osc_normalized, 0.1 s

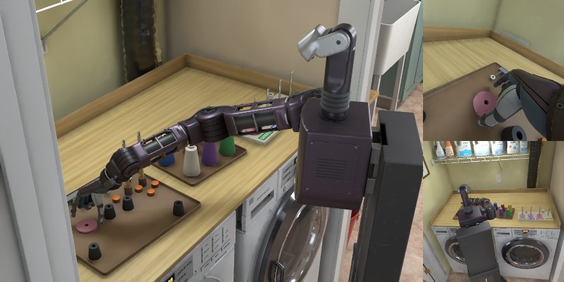R 686 30 38, 8 37 -93, 99 -15 2, 47, tips 12 -2 104, 13 80 105, 5 36 62, -9 34 55, -18 33 50. Base. Camera 107 1213 1054, 16 -84 -52, -98 -19 0

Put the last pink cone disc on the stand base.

[-0.002, 0.004, -0.023, 0.000, 0.000, 0.000, -0.17, 0.000, 0.000, 0.000, 0.000, 0.000, 0.000, 0.000, 0.000, 0.000, 0.000, 0.000, 0.000, 0.000, 0.000, 0.000, 0.000, 0.000, 0.000]
